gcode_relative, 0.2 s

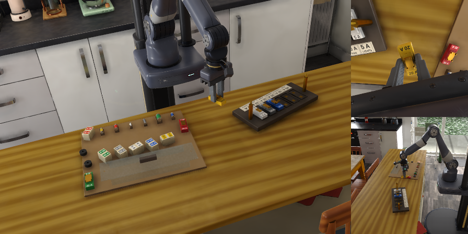R 510 72 116, 0 -1 -100, 38 -92 1, 25. Base. Camera 1523 -341 823, -79 20 -58, 30 95 -9

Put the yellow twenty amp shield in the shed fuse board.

G91 G1 X2.5 Y47.4 Z5.8 A0.2 B-0.4 C-1.8 S0.0
